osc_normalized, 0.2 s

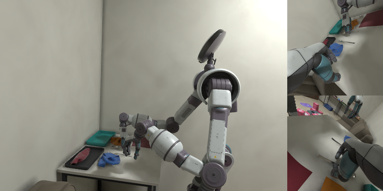R 655 -149 17, -1 -1 -100, -22 98 -1, 8, tips 24 38 133, 26 78 135, 9 54 93. L 512 211 130, 0 0 -100, -83 55 0, 48, tips 21 -24 153, 30 -92 154, 6 -93 154. Base. Camera 266 1400 704, 16 -98 -14, -98 -17 6

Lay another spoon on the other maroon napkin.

[-0.003, -0.005, -0.070, 0.000, 0.000, 0.000, 0.86, 0.000, 0.000, 0.000, 0.000, 0.000, 0.000, 0.000, 0.000, 0.000, 0.000, 0.000, 0.000, 0.000, 0.000, 0.000, 0.18, 0.000, 0.000, 0.000, 0.000, 0.000, 0.000, 0.000, 0.000, 0.000, 0.000, 0.000, 0.000]
